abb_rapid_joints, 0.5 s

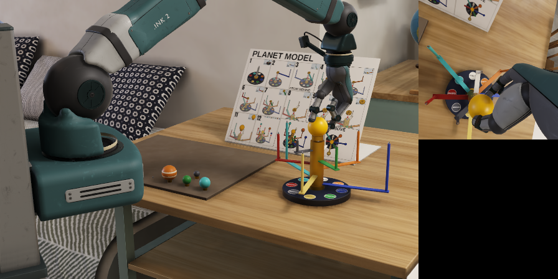R joints -10 50 66 64 5, 636 119 994, -60 -5 -80, 79 7 -60, 24, tips 14 20 124, 15 72 125, 6 45 62. Torso joints 677. Base. Camera -168 -1032 1372, 40 87 -29, 91 -42 -3
MoveAbsJ [-9.9,50.1,65.6,64.4,5.1], vmax, fine, tool0;
g_MoveTo 23.8;
Set_thumb [14.4,19.9,124.1];
Set_index [14.8,72.3,125.2];
Set_middle [6.5,45.0,62.3];
Set_torso [676.9];
Set_base [0.0,0.0,0.0];

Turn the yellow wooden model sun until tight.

MoveAbsJ [-7.6,42.7,79.3,58.0,68.3], vmax, fine, tool0;
g_MoveTo 8.2;
Set_thumb [17.9,32.1,121.4];
Set_index [17.1,57.8,122.3];
Set_middle [6.5,45.0,62.2];
